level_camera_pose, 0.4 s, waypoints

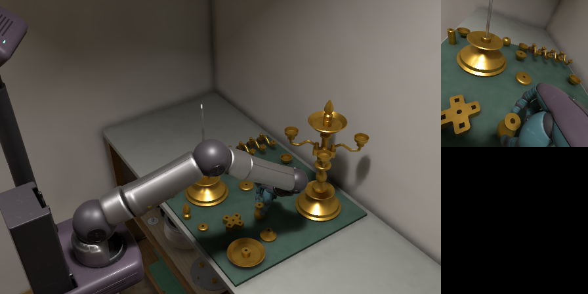R 101 1192 1287, -29 95 -6, -22 -1 98, 25, tips 15 19 124, 15 73 126, 7 44 64, -10 42 58, -22 41 52. Base. Camera 1258, -2 59 81, 100 3 0
R525798572471595494478499598025t500500500i500500500m500500500r500500500l500500500 B500500500

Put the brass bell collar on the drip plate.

R525798572471595494478499598044t499487500i500514499m499499509r500499507l500499506
